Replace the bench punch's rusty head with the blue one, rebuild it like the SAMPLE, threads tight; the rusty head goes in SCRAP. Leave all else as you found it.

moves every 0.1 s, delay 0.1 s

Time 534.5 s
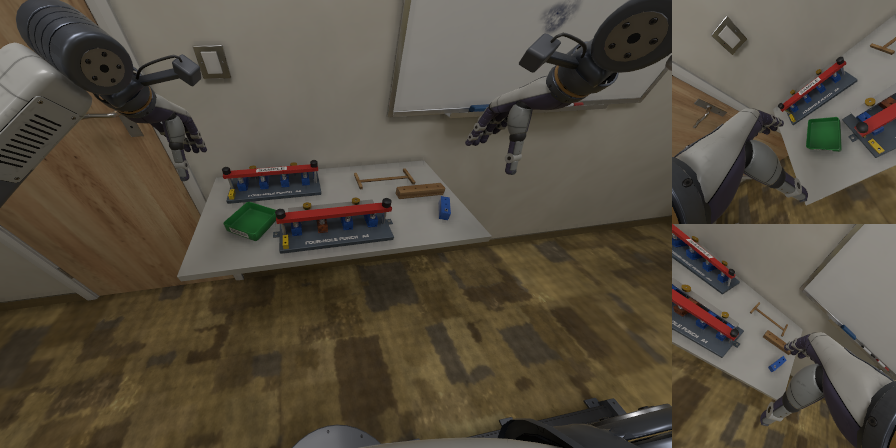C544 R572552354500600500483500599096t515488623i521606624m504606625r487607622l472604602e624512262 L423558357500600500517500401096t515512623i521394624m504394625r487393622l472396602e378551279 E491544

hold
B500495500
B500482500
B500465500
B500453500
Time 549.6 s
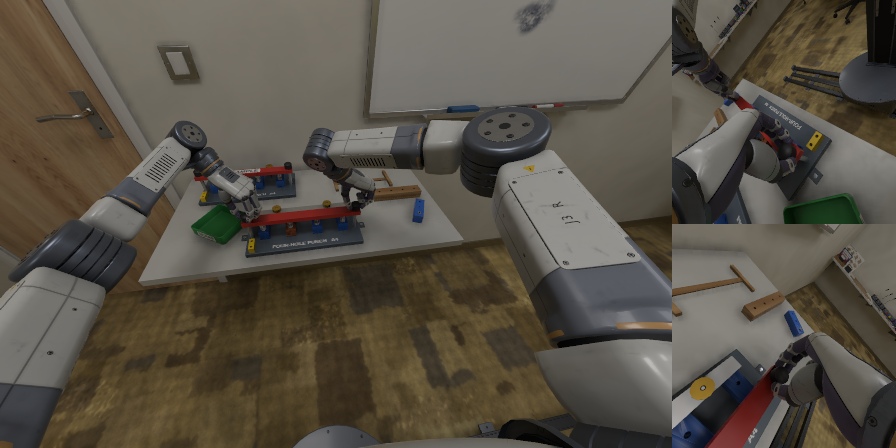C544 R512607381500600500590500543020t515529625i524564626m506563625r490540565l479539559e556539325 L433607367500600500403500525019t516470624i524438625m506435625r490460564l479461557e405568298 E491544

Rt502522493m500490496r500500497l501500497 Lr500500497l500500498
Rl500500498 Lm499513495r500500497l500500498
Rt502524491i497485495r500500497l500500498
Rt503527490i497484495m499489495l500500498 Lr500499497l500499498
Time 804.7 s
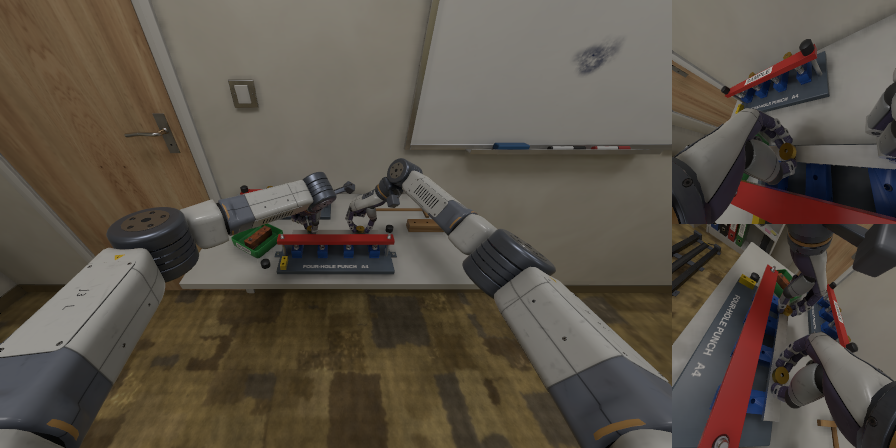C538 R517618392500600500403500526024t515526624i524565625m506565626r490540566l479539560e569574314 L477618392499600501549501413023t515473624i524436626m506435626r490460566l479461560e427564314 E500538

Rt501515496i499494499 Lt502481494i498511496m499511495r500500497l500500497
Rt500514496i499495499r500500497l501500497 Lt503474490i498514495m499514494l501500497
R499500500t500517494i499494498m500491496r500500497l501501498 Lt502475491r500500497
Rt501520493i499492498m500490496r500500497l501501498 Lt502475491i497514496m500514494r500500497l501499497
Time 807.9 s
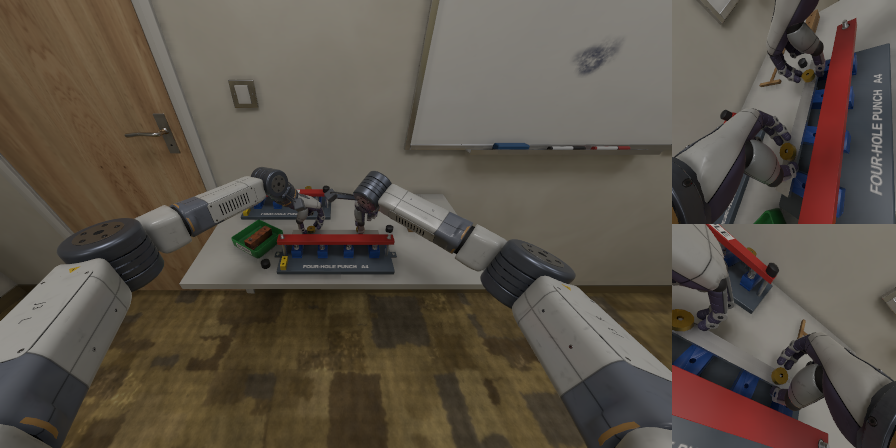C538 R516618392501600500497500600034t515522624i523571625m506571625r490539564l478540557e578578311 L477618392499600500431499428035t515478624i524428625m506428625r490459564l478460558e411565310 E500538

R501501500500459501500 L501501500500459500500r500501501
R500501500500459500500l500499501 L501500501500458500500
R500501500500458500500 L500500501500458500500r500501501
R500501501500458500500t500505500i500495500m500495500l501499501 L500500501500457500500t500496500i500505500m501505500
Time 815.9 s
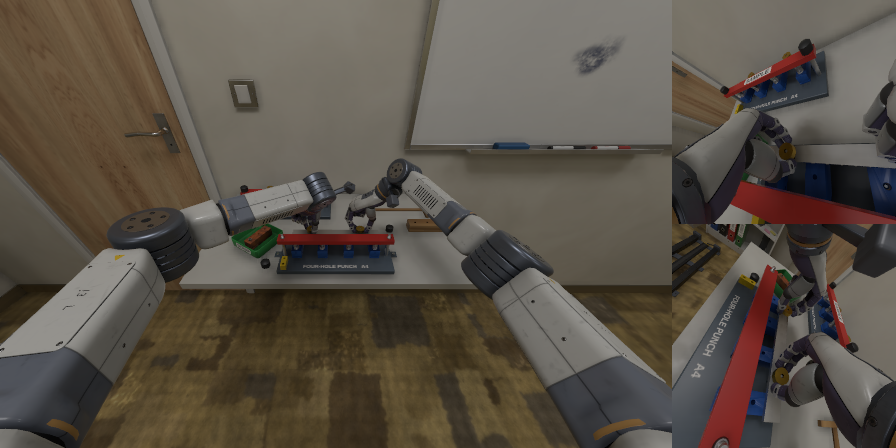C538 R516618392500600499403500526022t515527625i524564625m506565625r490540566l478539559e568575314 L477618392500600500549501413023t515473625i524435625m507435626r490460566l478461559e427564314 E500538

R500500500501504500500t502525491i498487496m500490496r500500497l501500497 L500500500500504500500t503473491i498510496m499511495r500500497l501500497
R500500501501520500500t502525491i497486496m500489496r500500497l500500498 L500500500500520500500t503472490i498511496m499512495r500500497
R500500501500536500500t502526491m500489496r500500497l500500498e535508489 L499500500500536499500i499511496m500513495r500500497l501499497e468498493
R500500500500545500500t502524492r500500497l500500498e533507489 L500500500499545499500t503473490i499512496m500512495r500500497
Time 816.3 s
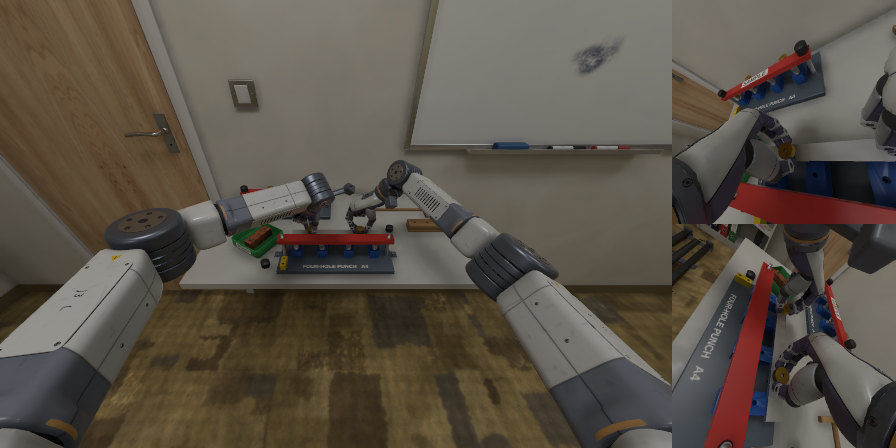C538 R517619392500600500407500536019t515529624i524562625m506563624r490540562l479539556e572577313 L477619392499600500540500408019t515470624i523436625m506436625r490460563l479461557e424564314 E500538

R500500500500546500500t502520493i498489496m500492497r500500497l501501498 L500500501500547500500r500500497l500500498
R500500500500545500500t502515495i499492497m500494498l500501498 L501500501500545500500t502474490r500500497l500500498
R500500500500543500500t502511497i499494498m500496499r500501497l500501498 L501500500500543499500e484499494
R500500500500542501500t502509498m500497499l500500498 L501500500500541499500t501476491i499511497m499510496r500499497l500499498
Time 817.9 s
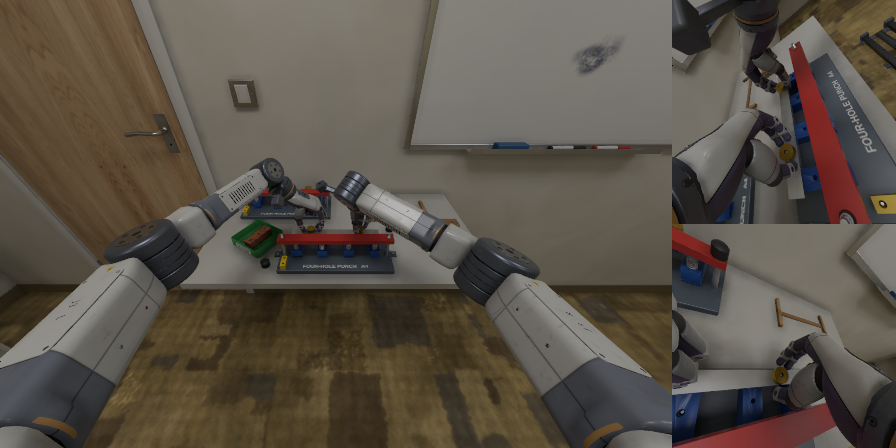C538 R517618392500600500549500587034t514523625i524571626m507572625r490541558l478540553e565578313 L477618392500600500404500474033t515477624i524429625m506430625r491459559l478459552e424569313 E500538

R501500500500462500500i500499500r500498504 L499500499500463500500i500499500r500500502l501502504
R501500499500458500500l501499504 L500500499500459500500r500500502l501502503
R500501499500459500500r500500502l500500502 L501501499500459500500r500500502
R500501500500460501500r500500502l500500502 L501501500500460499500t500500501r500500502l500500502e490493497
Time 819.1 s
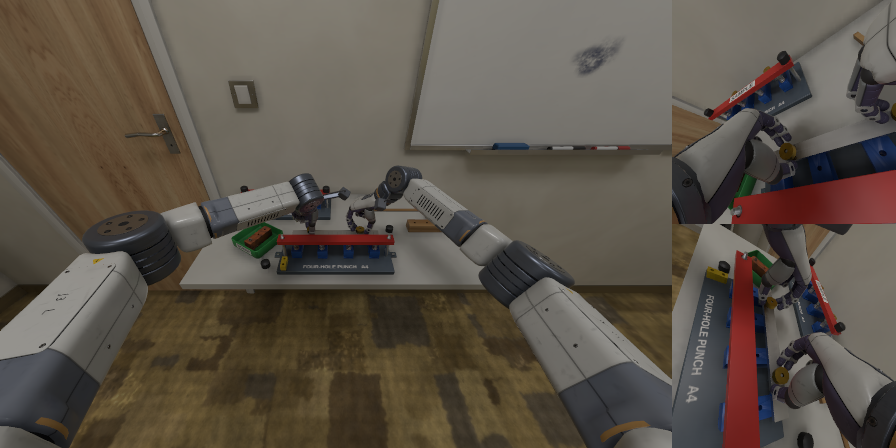C538 R517619392501600499411501545027t515526625i524568625m507568625r490540566l479539560e574578312 L477619392500600500530500405028t515474625i524431626m507432626r490460566l479461560e421564313 E500538

R500500500500492500500t499500500i500496500 Lt501491498i499506499m500504499r500500499l500500499
Rt500506498i500499499m500499499 Lt502481495i499509498m500508497r500500497l500500497
Rt501516495i499495498m499494497r500500497l500500498 L500500500t503472490i498513496m499513495
R500500501500506500500t502526491i498491497m499490495l501500497 L500500500500505501500t503473490r500500497l501499497e495496499
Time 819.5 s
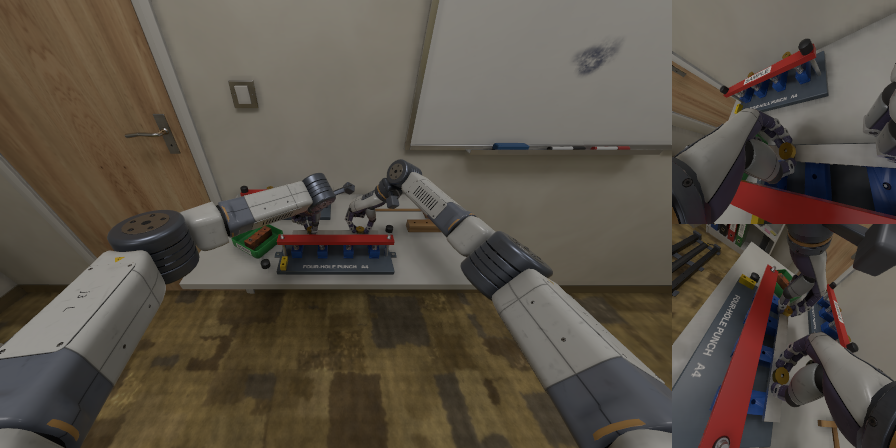C538 R517619392500600500403500526022t515527625i524564625m507565625r490540566l479539560e568575314 L477619392500600500549500413021t515471624i524436625m507435625r490460565l479461558e427565314 E500538

R500500501500522500500t502526490i498490497m499488495r500500497e525508493 L499500500500521500500t503473489i498513495m499512495r500500497
R499499500501537499500t502526490i499489497m500488495r500500497l501501497 L499500500499537500500t502473490r500500497l501499498
R499500500501545500500i499489497r500500497 L499500500499545500500t502474490r500500497l500500498
R499500500501546501500r500500497l500500498e521507492 L499500501500547500500t501476491i498512496m500511496r500500497l500500498
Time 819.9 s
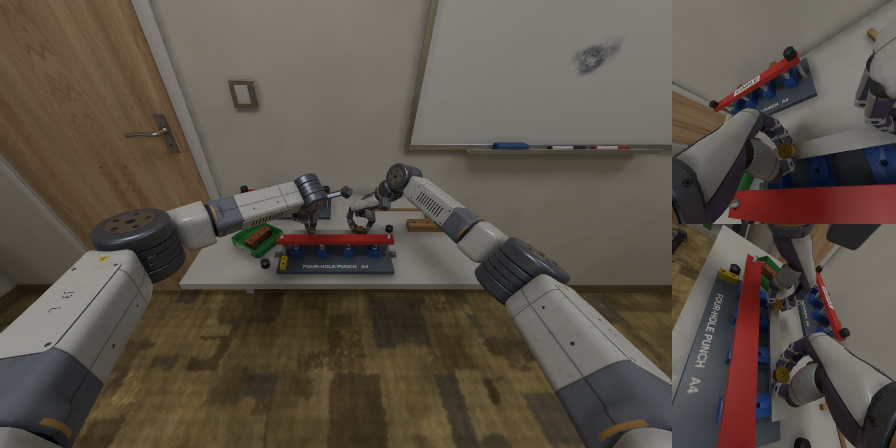C538 R517619392501600499414501551019t516530624i523563624m506565624r490540562l479540556e576578311 L477619392500600500524500403019t516470624i524436625m506436624r490460561l479460555e420564313 E500538

R499499500500544501500r500500497l500500498 L500500500500545499500t501477492i498511497l500500498e477501492
R499500501500543500500 L500500500500543499500t501478492i498510497m500510496r500499498l500499498e486500495
R500500501500541500500t502525491i498490497r500501498l500501498 L500500501500541499500t501479493m500509496
R500500500500541500500 L500500501500541499500t500481494i499509497m500509497l500499499
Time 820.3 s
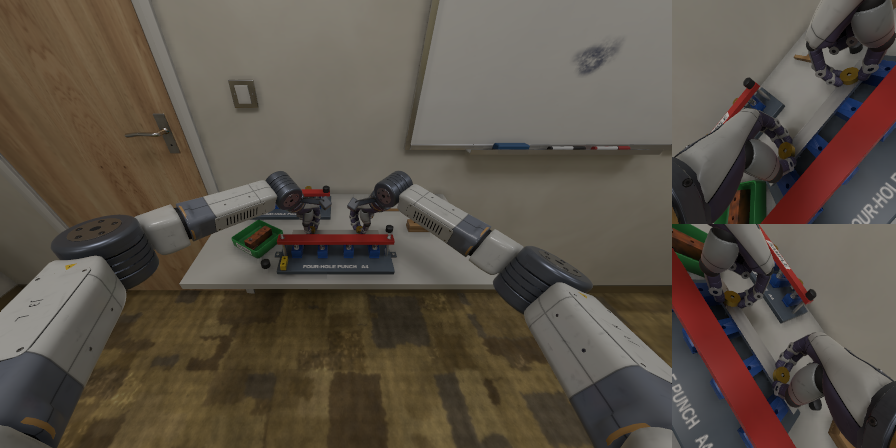C538 R517619392500600500460500592018t515530624i524562624m507565625r490540559l479540554e582579309 L477619392499600499462499408019t515470624i523436625m506436625r491460558l479459552e411565310 E500538

R500500500500541500500t502523492i498491497m499489496r500501498l500501498 L500500501500541499500r499499499l500499499
R500500501500542499500t502519494i499493498m499490497 L500500501500542500500t500481494m500508497
R500500501500543499500t501515495i499494498m499491497r499501499l500501499 L500500500501543500500t500482494i499508498r499499499
R500500500500535500500t501508498i499497499m500496498 L500500500501536500500t500491498i499504499m500504499
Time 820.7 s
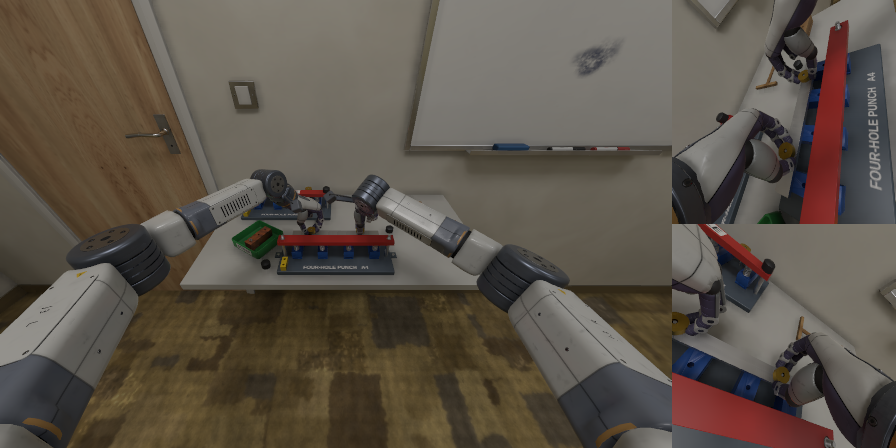C538 R517620392500600500517500599019t515530624i524563625m506565625r490541557l478541551e574580311 L477620392499600499418499443019t515470624i524437625m506436625r490459556l478458551e415570311 E500538

R500500500500519500500t500501500i499500500m501500500r500500501l500500501 L501500500500520500500t500500501i499500500m499500500r501500501
R501499500500507500500t500498500i500502500m501502500 L501499500500508500500t500502500i500498500m500498500
R500499500499502500500t500497500i500504500m500504500 Lt500503500i500496500m500496500
R500498500t500494500i500507500m500506500r500500502l501499502 L500499500t500506499i500493500m500493500r500501502l500501502
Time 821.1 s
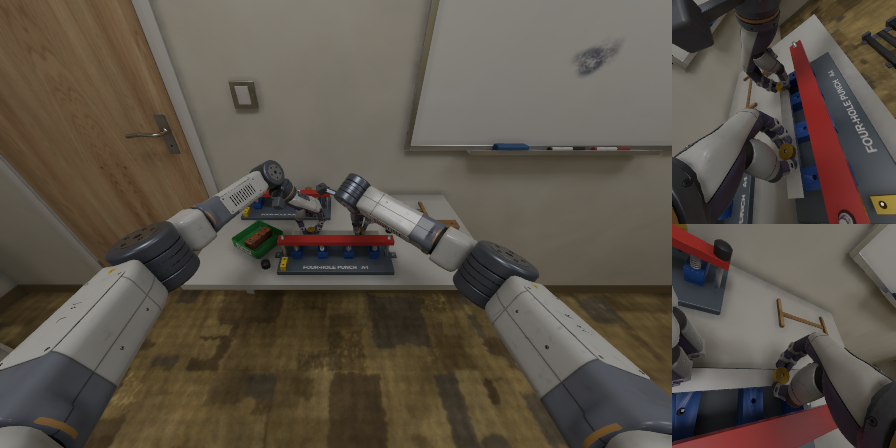C538 R517620393500600500548500588022t515528624i523565625m507566625r490541557l478542552e565580313 L477619392500600500404500473023t515473625i523435625m506435625r491459557l478458551e424570313 E500538

Rt500494500i500507500m499504500l501498503 Li500495500m500495500l500501503
R501498500500490500500t500496500i500503500r500499506l500499502 L500498500500490501500i500497500r499501506l501502505
R500499500500473500500l501498503 L500499500500473501500t500501500l500501502e469497493
R500500499500462500500r500500504l501498503e534502493 L499500499500462500500t500499500r500500503l501502503
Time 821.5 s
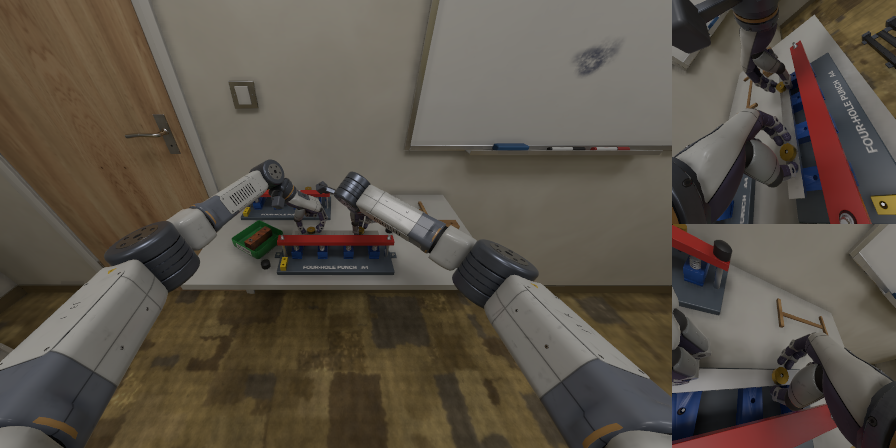C539 R517619392500600499545500589034t515522624i523572625m506571625r490541560l478540555e566579313 L477619392500600500405500469035t515479624i524429625m506429625r490460560l478459554e423570313 E500538

R500500499500459500500r500500502 L500500499500459499500r500500502l501502503
R500500500500459500500r500500502l500500502 L501499500500459499500r500500502
R500501500500459501500 L501501500500460499500r500500502l500500502e492494498
R501502500500460501500 L501501500500460499500r500500502
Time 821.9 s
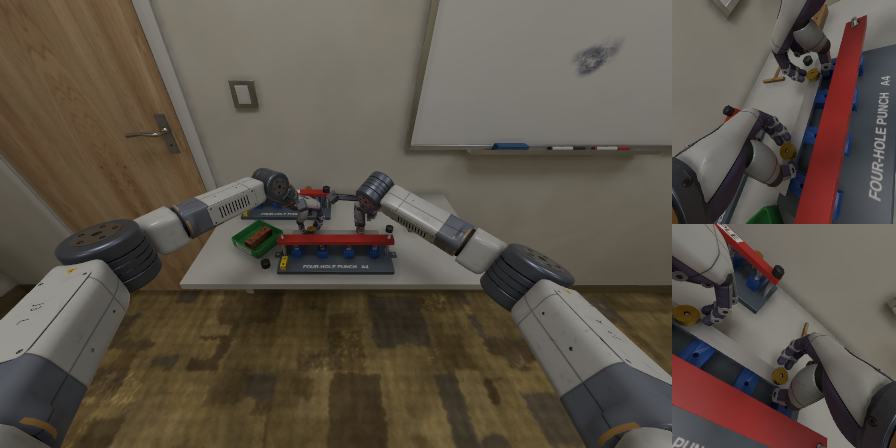C538 R517618392501600499491501600034t515522624i523571625m506571625r490540565l479538558e578579310 L477618392499600500435500424034t515478624i524429625m506429625r490460564l479462558e411566310 E500538

R501501500500459501500r500500501l500501501 L500501500500458500500
R500501500500458501500 L501500501500457500500
R500501500500458501500 L500500501500457500500
R500501501500458500500t500505500i500497500m500495500 L500501500500457500500t500496500i500504500m500504500
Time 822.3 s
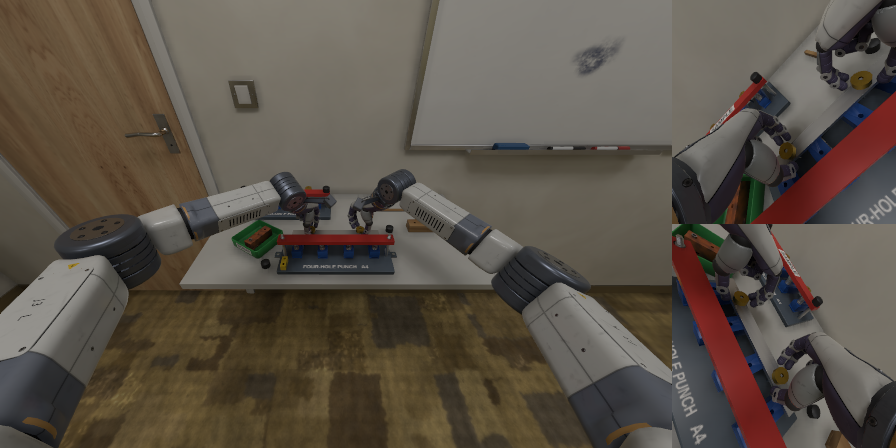C538 R517619392500600499438501578034t515522624i523571625m506571625r490540566l479539559e581579309 L477619392500600500488500401034t515478624i524429625m506429625r490460566l479461559e413564311 E500538

R500501501501457500500 L500501500500457500500
R499501500501463500500i500497500m500495500 L500501500500463500500t500496500i500504500m500504500e533499508
R499500499500479500500t500504500i500497500m500495500 L500500500500479501500t500496500i500504500m500504500
Rt500499500i500497501 Li500504500m500504500
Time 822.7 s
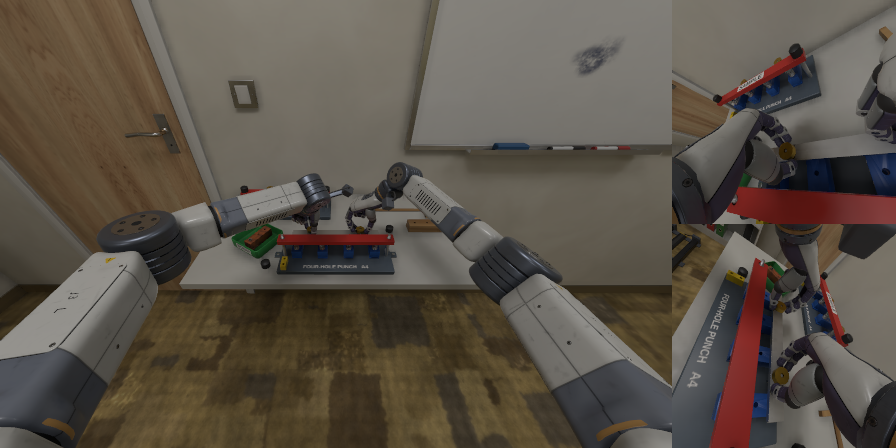C539 R517619392500600500405500532026t515526624i523568625m506567625r490540566l479539559e570576313 L477619392500600500543500410026t515474624i524433625m506433625r490460566l479461559e425564314 E500538

Ri500497501 Lt500499500i500501500m500501500
R500500501501500500500t500503499i500501500 Lt500493498i499503499m500503499r500500499
Rt501514496i500496498m500494497r500500498l500500499 Lt501482494i499508497m500508496r500500497l500499498
R501500500500500500500t502522494i499493497m500491496r500500497l500500497 Lt502474490i498513496m500512495l501500497
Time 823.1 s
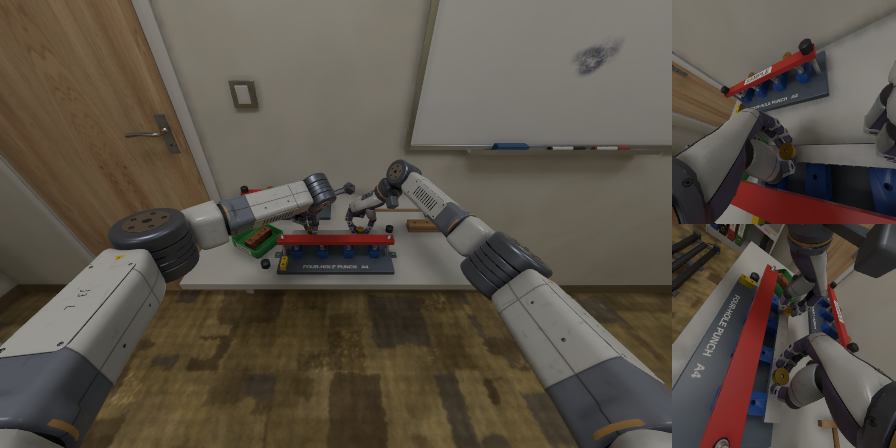C539 R516619392500600500403500526024t515525624i523565626m506564625r490540566l479539559e568575313 L477619392499600500549501413022t516472624i524435625m506434625r490460566l479461559e427564314 E500538

Ri499493498m500491496l501500497 Lr500500497l501499497
Rm500490496r500500497 Lt502475491i498513496m499513495r500500497l501499498
Rt500519494i499493498m499489495r500500497l501501498 Lr500500497l500500498
Rl500500498 Lr500500497l500500498
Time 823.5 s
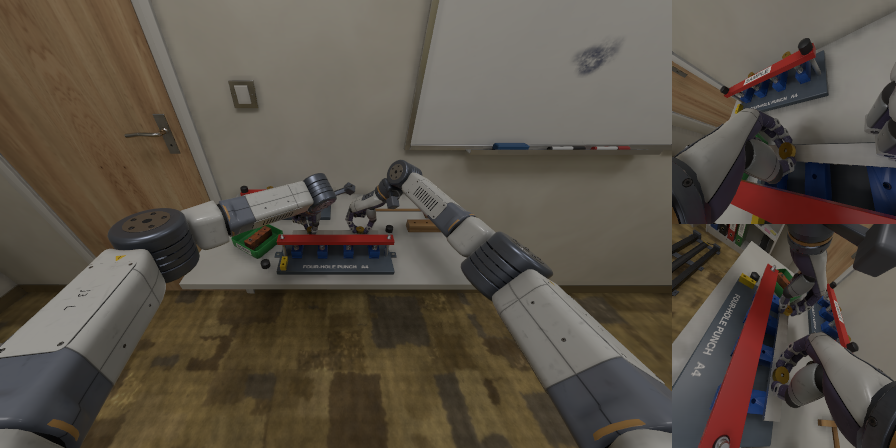C539 R517619392500600500403500526019t516529624i523564624m506563625r490540563l479539556e568575313 L477619392499600500549501413019t516470623i524436625m506435625r490460562l479460556e427564314 E500538

Rt500520493r500500497l500500498 Lr500500497l500500498
Rt501523492i499492498m500488495l500500498 L499500500
Rt501526490i499491497m500487494r500500497l500501498 Lt502477491i498512496m500511495r500499498l500499498
Rt501526491m500486494l500501498
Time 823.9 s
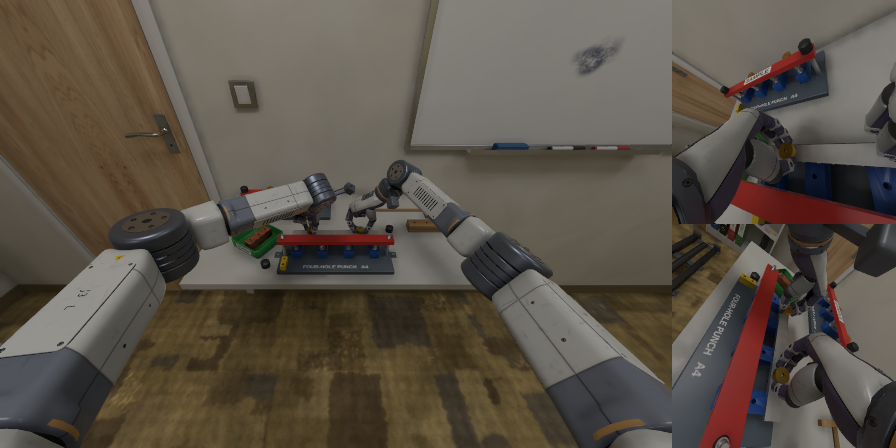C539 R517619392500600500403500526019t516529624i523563624m506563625r491540560l479540554e568575313 L477619392499600500549501413019t516470624i524437625m506436625r490460559l479460553e427564314 E500538

Rr499501498
R499499500500501500500t501525491l500501499 L499499500500501500500t502477492i498511496m500511496r499499499l500499499
R499499500500515500500t501524491m499487494 L499499500500514500500
R500499500500532500500t501523492i499492498m499488495r500501499l500501499 L499500500500532499500
R500499500501543500500i499493498 L499500500500543499500t501477492r500499499e464500491
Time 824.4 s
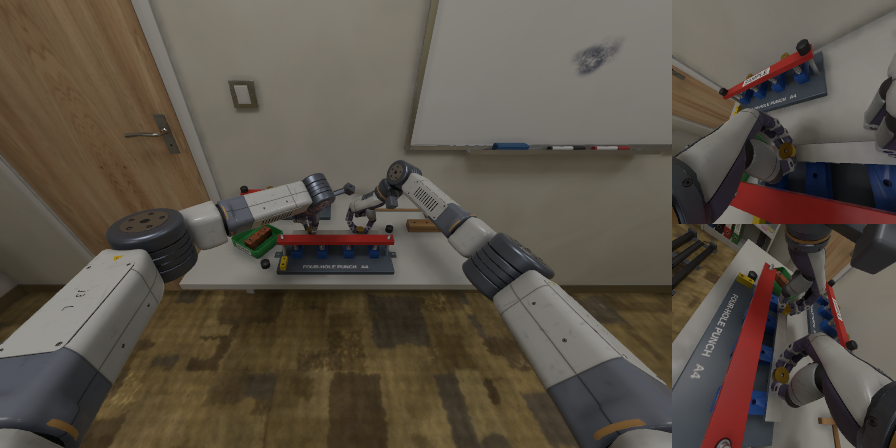C539 R517619392500600499406501533019t516529624i524563624m506563625r490541557l478541551e570577313 L477619392499600500543500410019t516470624i523437625m506436625r490459557l478459551e425564314 E500538

R499499500501546500500t500522492m500488495r500502499 L499500500500546500500
R499499500500546500500t500521493 L500500500500546500500
R500499500500544501500t500520493i499494498m500489495 L500500500500544500500e482499493
R500499500500543501500t501519494 L499500500500543499500t499478492r500499499
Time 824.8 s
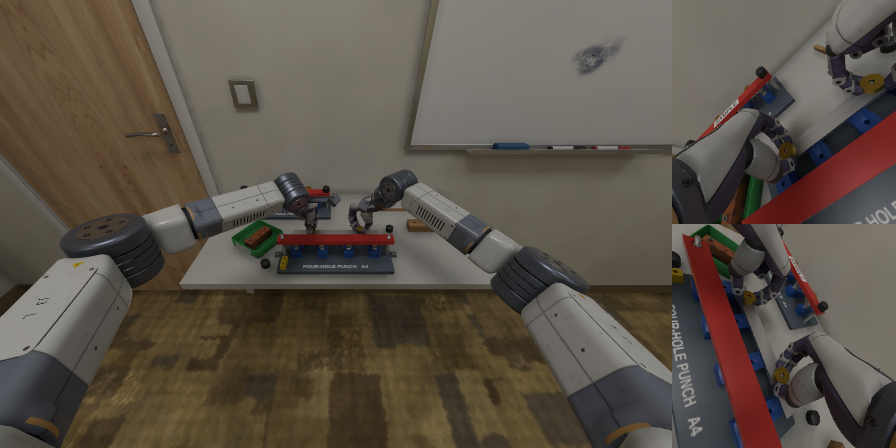C538 R517619392501600500442501582019t515530624i524563624m506564625r490543556l478542551e581580309 L477619392499600500482500402019t517470624i523436625m506436625r490458556l478458551e412565310 E500538

R500499500500542500500 L500500500500542499500
R500499501500541500500m500488495 L500500500500542499500
R500499501500542500500 L500500500500542500500t499477492
R500500500500543500500t502520493i499493498m500487495 L500500500500543500500
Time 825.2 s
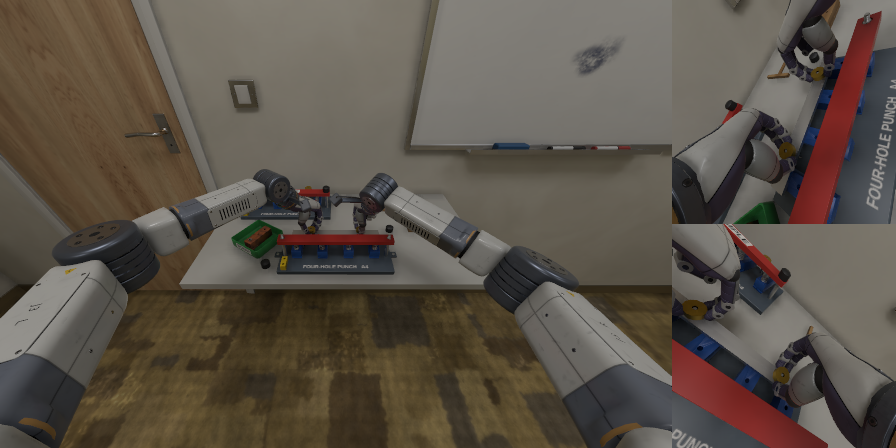C539 R517619392500600500498500600019t515530624i524563624m506564625r490543556l478542551e577580310 L477619392500600500430500428019t516470624i523436625m506436625r490457556l478458551e412567310 E500538

R500499500500540499500t501514496i499496499m499492497 L500500500500540500500t499485495i499508498m500508497
R500499500500525499500t500503499i500499499m500498499 L500500499500525499500t500496499i500502499m500502499
R500499500500510500500t500498500i500502500m500501500 L500499499500511500500t500501500i500498500m500498500
Rt500497500i500504500m500503500 Lt500503500i500496500m500496500
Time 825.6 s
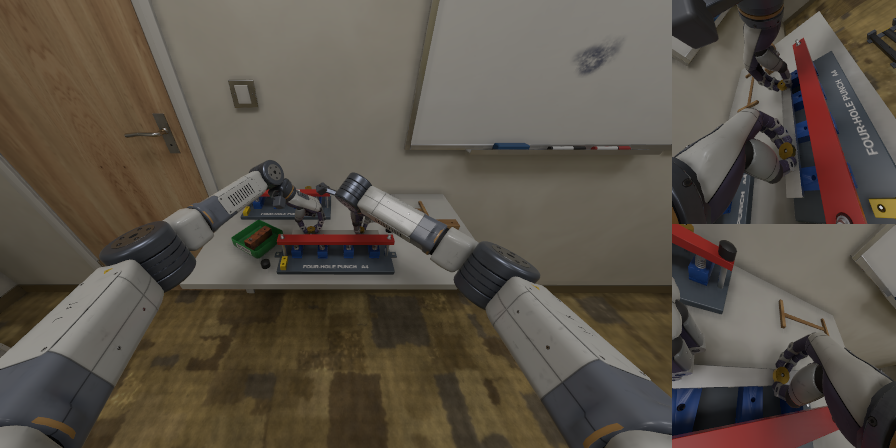C539 R517619392500600500547500588020t514529624i524563624m506564625r490543556l478542551e565580313 L477619392500600500404500471020t516470624i524436625m506435625r490457556l478458551e423570313 E500538

R500498499500501500500t500494500i500506501m500506500r500500501l500500501 L501498500t500506500i500494500m500495500r500500501l500500501
R500498499t501494500i500506501m500506500r500497503l500498504 L500498500t500507500m500495500r500501504
R500499500500494500500t501496501r500498506l500499503e508496500 L500498500500494500500t499504500l501502505
R500500500499478500500t501499500m500501500r500500504l501498505 L500499500500479500500r500502506l500501503
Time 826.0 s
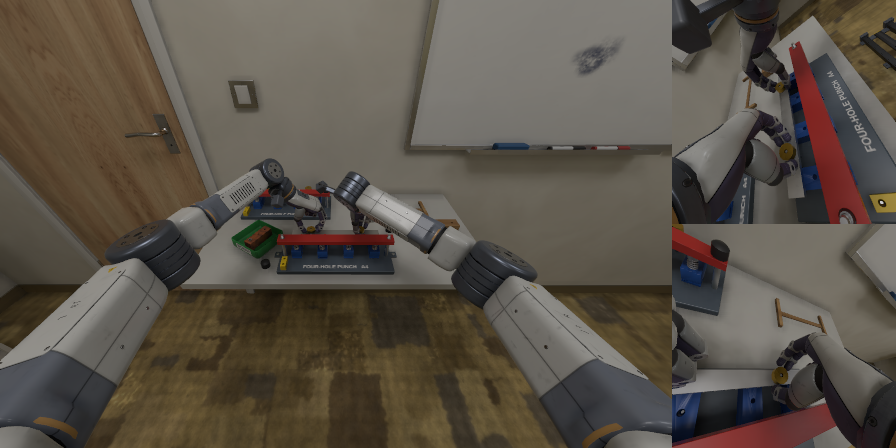C538 R517618392500600500549500587032t514523624i524569625m506570626r490542557l478541552e565580313 L477618392500600500404500474031t516476624i524430625m506430625r490458557l478458552e425569313 E500538

R501500500499464500500r500500503l500500503 L500500500501464500500r500500504l501503504e462496490
R500500500500459500500r500500502l500500503 L500500499501459500500r500500503l501502503
R500499500500459500500r500500502l500500502 L500500499500459500500m501500500r500500502l501501503
R500500500500459501500r500500502 L501500500500460499500r500500502e489492497
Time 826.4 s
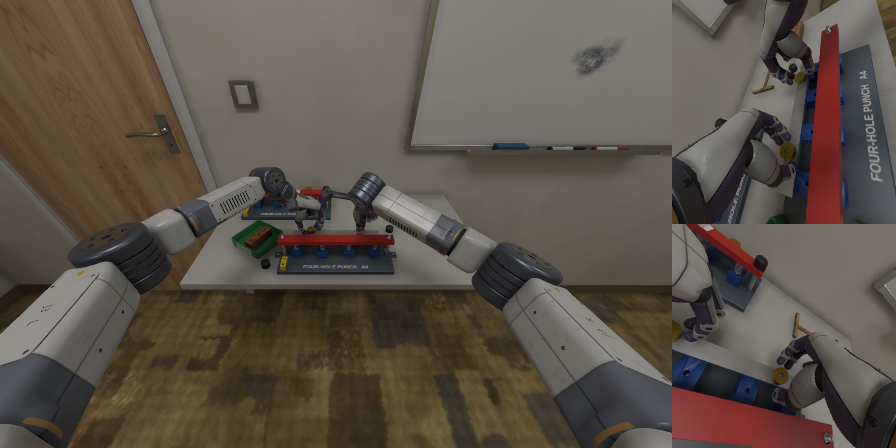C538 R516618393501600500502500600034t515522624i524571625m506572626r490541563l478540557e577580311 L477618392499600500427500432034t515478624i524429625m506428625r490459563l479462557e411567310 E500538

R501501500500460501500r500500502l501500501 L501501501500460499500r500500502
R501502500500459501500l501500501 L500501500500458500500l500500501
R500501500500458501500r500500502 L501500500500457500500r500501501
R500501500500457500500r500499501l500499501 L501500501500457500500
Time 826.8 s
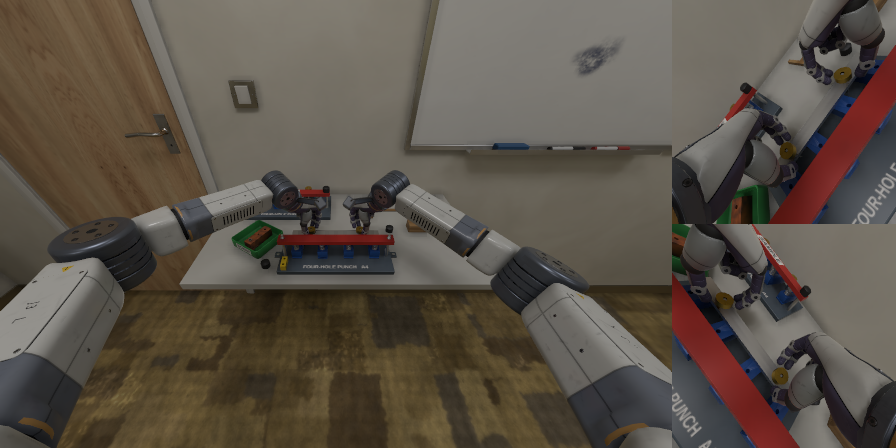C538 R517619392501600499454501589034t515522624i524571625m506571626r490541565l479540558e581580309 L477619392499600500468500405034t515478624i524429625m507428625r490459565l479461559e411565310 E500538

R500501500500458500500t500504500i500495500m500494500r500499501 L500501501500457500500t500496500i500503500m500505500
R500501501500458500500 L499501501500457500500
R500501500500460500500i500495500m500494500 L500501500500460500500m500505500
R499500500501474500500t500503501i500496500m500496500 L500500500500474500500t500497500i500503500m500505500
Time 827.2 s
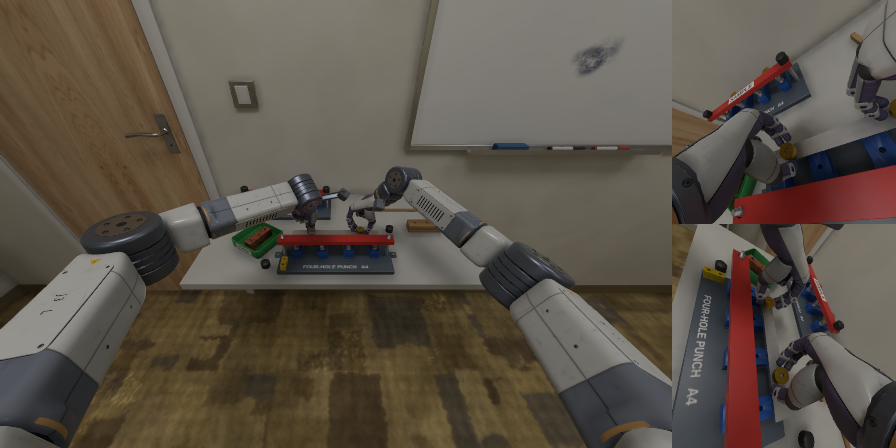C538 R517619392501600499412501548027t515525624i524567625m506567626r490540566l478539560e575578311 L477619392500600500528500404029t515475624i524431625m507432625r490460566l479462559e420564313 E500538

R500500500501489500500t500503501
Rt500504499m500497499 Lt500497501i500503501m499500500
R500500500500500500500t501514496i499494498m499493497r500500498l501501498 Lt500502501i500503501m500498500
R500500500500503500500t502522492i498489496m499489494r500500497 L500501500500503500500t500497499i499500500m500503499l500499500
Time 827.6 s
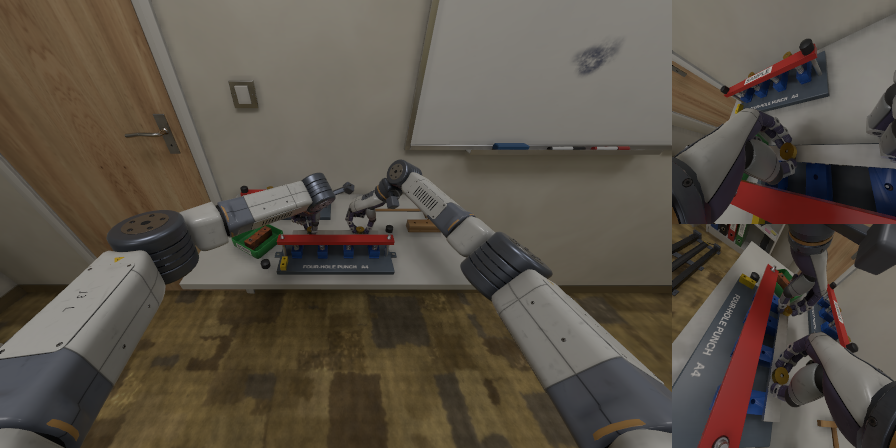C538 R517619392500600500403500526023t515526625i524564626m506564626r490540566l478539560e568575314 L477619392500600501549500413023t515473624i524434625m506435625r490460566l479462559e426565314 E500538

R500500500500518500500m499489495r500500497l501500497 L500501500499518500500t500491497i499503498m500507498r500500497l500499498e484497497
R500499500500535500500t502524491i498489496m500488495r500500497l500500498 L500501499499535500500t501488497i499504498m500508498l501500497
R500499500500544500500t501519494i499492497m500491496r500500497l500500498 L500500499500544500500t501487496i499506498r500500497l501499497
R500499500500547500500t501517495r500500497l500500498 L500500499500546500500t500484495i499507498m499508497r500500497l501499498e470502491
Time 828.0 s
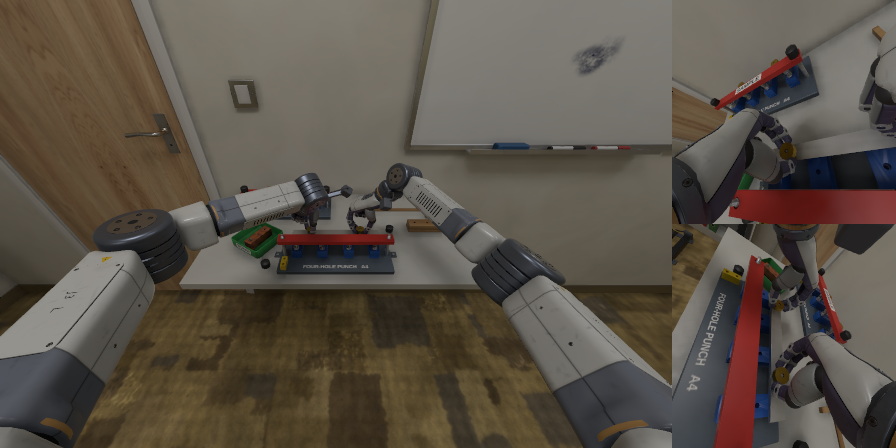C539 R517619392501600500412501548019t516528624i524563625m506563625r490540563l479539556e575579311 L477619392500600500527500404021t516471624i523435625m506437625r490460564l479461557e421564313 E500538

R500499500500545500500t501520494i498491497m500490496r500500497l501501498 L500500499500545499500t500482494i499509497m499510496r500500497l500500498
R500499500500543501500t502522492i498490497m500489495l501501498 L501500500500543499500t500480493i499511497m499511495r500500497l500500498e484499494
R500499500500542500500t502524492i498488497m499486495r500501497l500501498 L500500500500542499500t500478492i499512496m500512494r500500497l500500498
R500499500500541500500t502523492l500500498 L500500500500541500500t500477492m500513495l500499498
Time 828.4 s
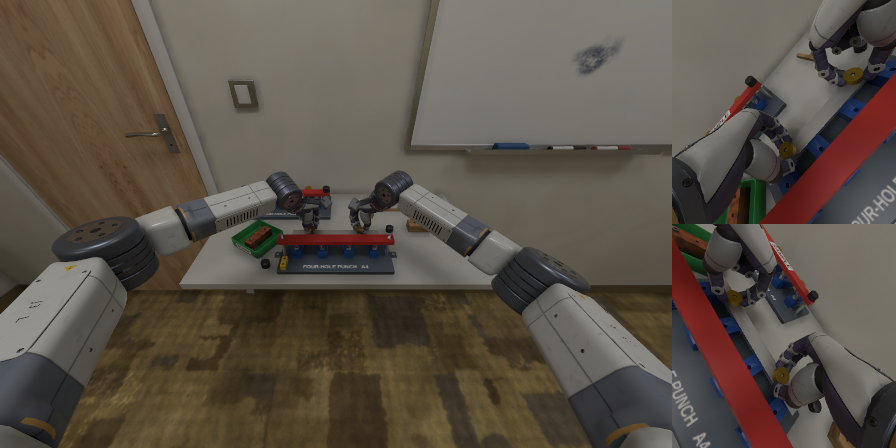C539 R517619392500600499458501591019t515528624i523563625m507563625r490540559l479540554e582580309 L477619392499600500465499406019t517470623i524435625m505437625r490460560l479460554e411565310 E500538

R500499500500541500500t501515496i499492498m499490497l500500498 L500500500500541499500r500499498l500499498
R500500500500542500500m500491497r499501499l500501498 L500500499500542500500t500477491i498511497
R500500499500543500500t501511497i499495498m500493497 L500500499500543500500
R500500499500537500500t501507498i499497499m500496498r500501500l500501500 L501500499500538500500t500486495i499506498m500508497
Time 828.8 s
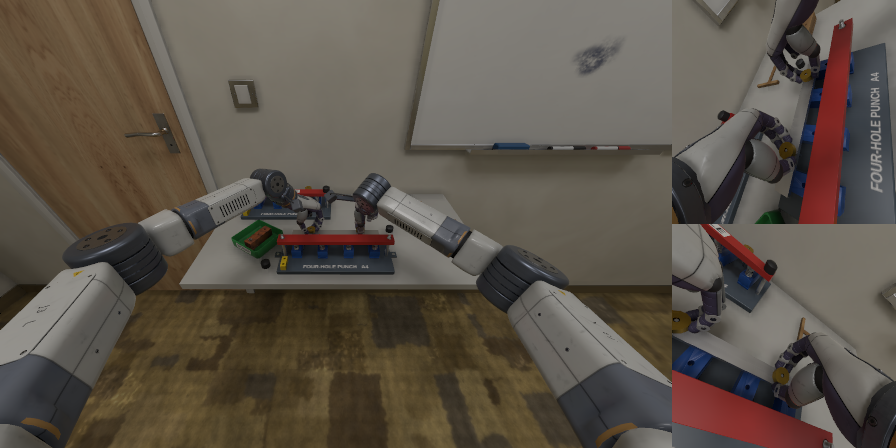C539 R517619393500600500515500599020t514528624i524562625m506563626r490541557l479541551e574580311 L477619392500600500419499441018t516469624i524436624m505437625r491459558l479459552e414569310 E500538

R500500499500522500500t500501500i500499500m500499500r501500500l500499501 L501500499500523499500t500498499i500501499m500502499
R500499499500509499500t500499500i500501500m500501500r501499500 L501499499501509500500t500502500i500498500m500499500
Rt500497500i500504500m500503500 L500499499501503501500t500503500i500496500m500496500
R500499499499501500500t500493500i500508500m499508500r500499502l501500501 L500498499t500506500i500494500m500493500r500501502l500500502
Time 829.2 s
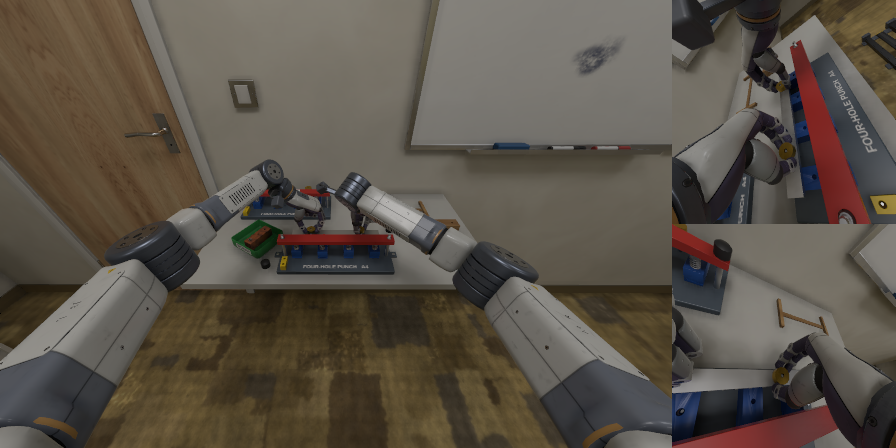C539 R517619392500600500548500588022t514527624i524563625m506565626r491541557l478541552e565580313 L477619392501600500404500473021t516472624i524435624m505436625r491459557l479459552e424570313 E500538

R500498500t501495500i500509500m500508499r500498503l501499504 Lt500506501i500495501m501493500r500501504l501502503
R500498500500493500500t501498500i500505500m500504499r499500505l500499503 L499498500500492500500t500504501i500498501l500501505
R500499500500476500500r499500504l500499505 L499499501500476500500m501498500e471497493
R501500500500463500500m500499500 L499500500500463500500t499500500i499500500r500500502l500500503
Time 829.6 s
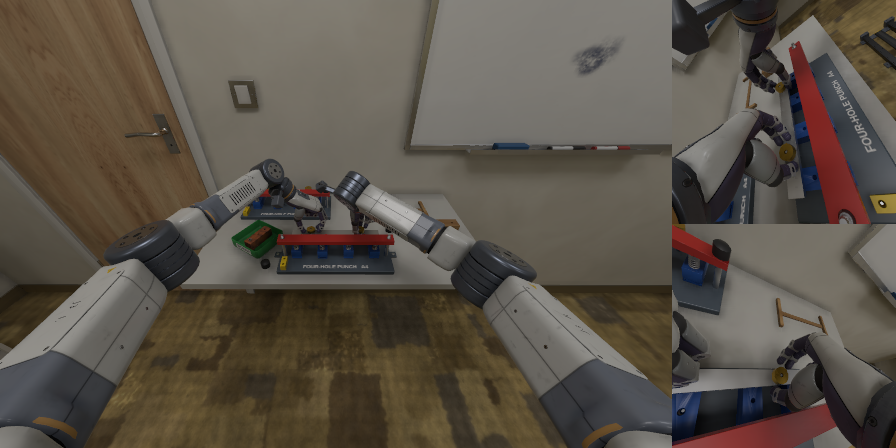C539 R516618392500600500546500589036t515521624i524572625m506572625r491539560l479540555e565580313 L477618392500600500404500471035t516478624i524429625m506428625r491460561l479461555e423570313 E500538

R501500500500459500500r500500502l501500504e534500492 L501500499500459500500l501501502
R500500499500459501500r500500502l500500502 L501500499500459500500i500499500r500500502l500500502
R500500500500460501500r500500502 L501500500500460499500r500500502l500500502e490494497
R500501500500459501500r500500502 L500500500500459499500
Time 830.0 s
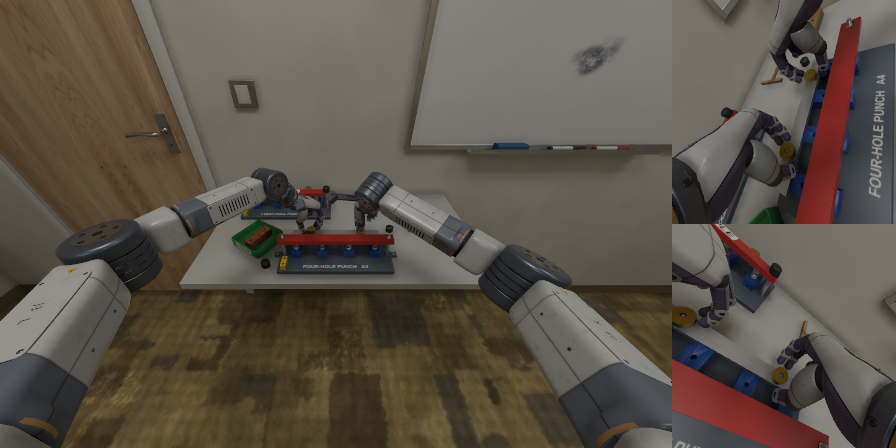C538 R517618392501600500494500600035t515522624i524572625m506572625r490540564l479539559e577580310 L477618392499600500433499426035t515478624i523429625m506428625r491460563l479461558e411566310 E500538

R500501501500459501500 L500501500500459500500r499500502
R501501500500458500500 L500501501500458500500
R500500500500458500500 L501501501501457500500
R500500501500458500500t500504500i500495500m500495500 L500500501501457500500t500495500i500505500m500505500
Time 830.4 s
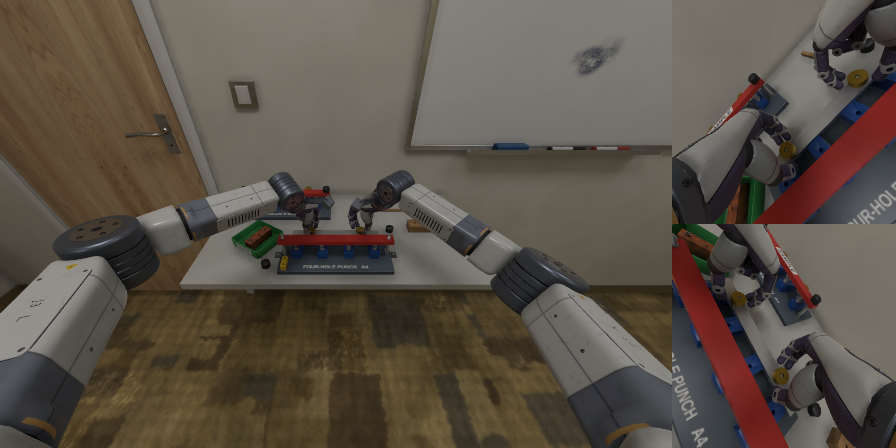C538 R517619392501600499440501580035t515522624i524572625m506572625r490540566l478539559e581580309 L477619392500600500484500401035t515478624i524429625m506428625r490460565l479461560e412565310 E500538

R500501501500458501500 L500500501500458500500
R500501500500461501500t500504500i500495500m500495500 L500501500500461500500t500495500i500505500m500505500
R499500499501475500500t500503500i500495500m500495500 L501501500500475500500t500496500i500505500m500505500e523498505
R499500500501490500500t500503500 Lt500499500i500501500m500501500
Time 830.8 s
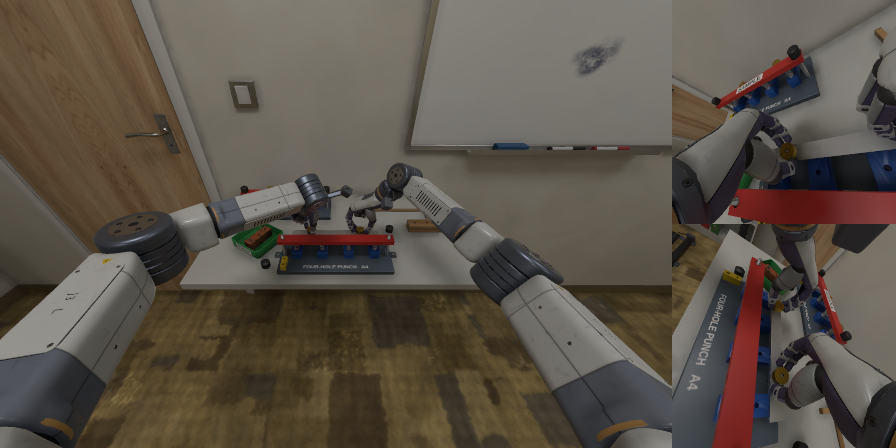C539 R517619392500600499406500534026t515526624i524567625m506567625r490540566l478539559e571577313 L477619392500600501541501409025t515473624i524433625m506433625r490460566l479461560e424565314 E500538

R500500500i499499500m500499500 Lt501489497i499505498m500504498r500499499l500500498
Rt501511497i499496498m500497498r500501498l501500498 Lt502478493i498509497m500508496r500500497l501500497
R500500500500505499500t502520494i498492497m500492496r500500497 L500500500499504500500t503473490i498513496m500511495
R500500500500520499500t502524492i499490497m500491496r500500497l501501497 L500500500499520500500r500500497l501499497
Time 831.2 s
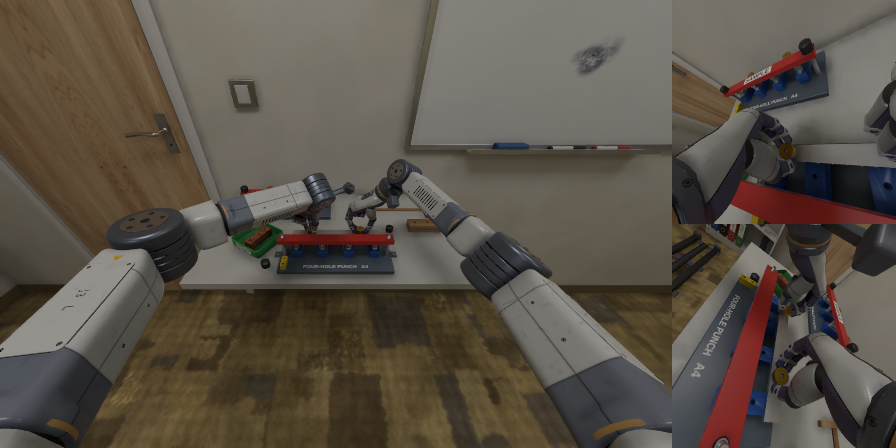C538 R517619392500600500403500526022t515527624i523564625m506564625r490540565l478539559e568575314 L477619392500600501549500413020t515470624i524435625m506436624r490460564l479461558e426564314 E500538

R500500500500536500500t502524492i499488497m500489496r500500497 L499500500500536500500t503474490i498514496m499511496r500500497
R500500500500544500500t503525492r500500497l500500498 L500500500500544500500l500500498e467501491
R499500500500546500500t503526491i498487496m499488495r500500497l500500498 L500500500500546500500r500500497l500500498
R499500500500545501500t504525491r500500497l500500498 L500500500500545500500t503475490l500500498
